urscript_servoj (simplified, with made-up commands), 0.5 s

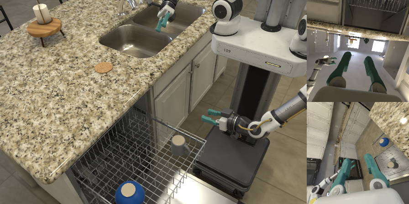R joints 97 7 15 141 -109 -76 -97, 271 -387 653, 90 26 -34, -7 -69 -72, 32. L joints 28 77 41 90 -135 -50 -148, 471 -40 461, -5 -97 -25, 99 -7 11, 32. Torso joints 801. Camera 1106 191 1198, -56 -44 -71, -57 82 -5
right: servoj([1.6941, 0.1139, 0.2620, 2.4661, -1.8964, -1.3319, -1.6892])
right: rq_move(142)
left: servoj([0.4970, 1.3477, 0.7119, 1.5787, -2.3562, -0.8663, -2.5833])
left: rq_move(142)
set_torso([0.801])

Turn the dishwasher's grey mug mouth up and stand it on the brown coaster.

right: servoj([1.6444, 0.0947, 0.2635, 2.3842, -2.0049, -1.2758, -1.1957])
left: servoj([0.3354, 1.4613, 0.6740, 1.5008, -2.3299, -0.6389, -2.5397])
